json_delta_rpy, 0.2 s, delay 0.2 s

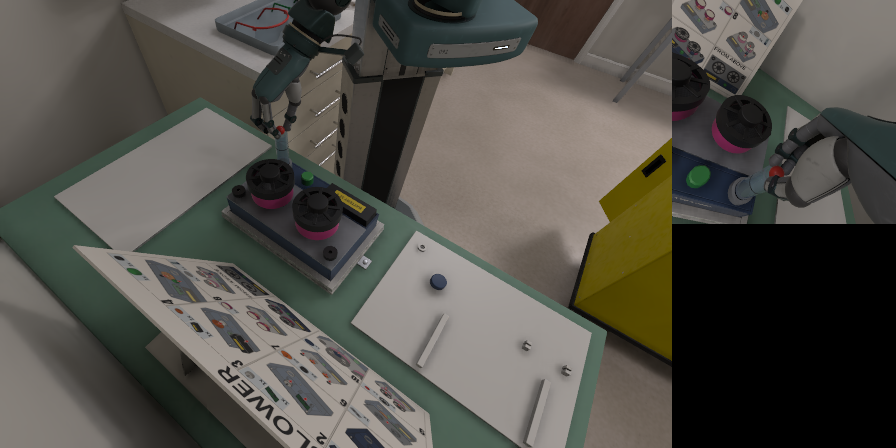R 212 -367 165, -1 0 -100, 35 -94 0, 11, tips 15 33 124, 23 58 126, 6 60 125. Base. Camera 716 -421 563, -54 20 -81, 26 96 6

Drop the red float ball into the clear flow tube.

{"arm": {"grip": 0.16, "thumb": {"thumb_x": -0.1, "thumb_y": -5.4, "thumb_z": -0.1}, "index": {"index_x": 0.4, "index_y": 5.0, "index_z": 0.0}, "middle": {"middle_x": 0.0, "middle_y": 4.1, "middle_z": 0.1}}}
